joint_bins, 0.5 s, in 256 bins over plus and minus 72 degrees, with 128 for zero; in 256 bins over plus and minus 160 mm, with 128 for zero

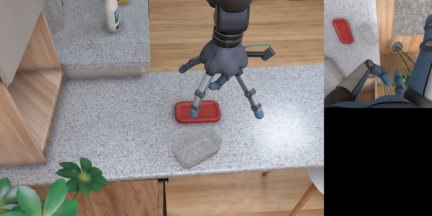R joints 13 37 81 0 -114 46, 486 -110 332, 6 -1 -100, 52 -85 5, 43, tips 0 27 97, 113 0 130, 0 86 147, -113 0 130. Torso joints 640. Base. Camera 935 -354 842, -64 15 -75, 23 97 0

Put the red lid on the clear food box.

128 129 129 128 127 128 73 128 128 128 128 128 128 128 128 128 128 128 128 109 128 128 128
